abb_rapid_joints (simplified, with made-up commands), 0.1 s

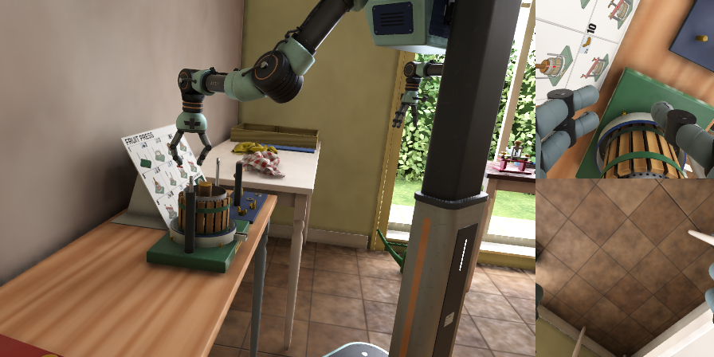R joints 6 57 77 57 -89 -101, 425 -590 1067, 0 0 -100, 0 100 0, 126, tips 0 -75 146, 12 74 147, -12 74 147. L joints 13 29 74 27 -88 57, 483 450 964, 3 2 -100, -43 -90 -3, 41, tips 0 30 146, 12 -28 147, -12 -28 147. Torso joints 945. Base. Camera -576 1003 1228, 75 -61 -25, -62 -78 7
T_ROB_R: MoveAbsJ [6.1,57.0,77.0,56.6,-89.0,-100.9], v10, fine, tool0;
T_ROB_R: g_MoveTo 126.1;
T_ROB_R: Set_thumb [0.0,-74.9,145.6];
T_ROB_R: Set_index [11.5,73.6,146.7];
T_ROB_R: Set_middle [-11.5,73.6,146.7];
T_ROB_L: MoveAbsJ [13.3,28.6,74.5,27.0,-87.9,57.2], v10, fine, tool0;
T_ROB_L: g_MoveTo 41.0;
T_ROB_L: Set_thumb [0.0,29.7,145.7];
T_ROB_L: Set_index [11.5,-28.4,147.0];
T_ROB_L: Set_middle [-11.5,-28.4,146.8];
Set_torso [945.0];
Set_base [0.0,0.0,0.0];

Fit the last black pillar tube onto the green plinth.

T_ROB_R: MoveAbsJ [6.3,56.9,76.8,56.5,-89.0,-101.1], v10, fine, tool0;
T_ROB_L: MoveAbsJ [14.9,22.0,76.1,20.8,-90.9,57.8], v300, fine, tool0;
T_ROB_L: g_MoveTo 41.6;
T_ROB_L: Set_thumb [0.0,30.1,145.6];
T_ROB_L: Set_index [11.5,-28.8,146.9];
T_ROB_L: Set_middle [-11.5,-28.6,146.7];
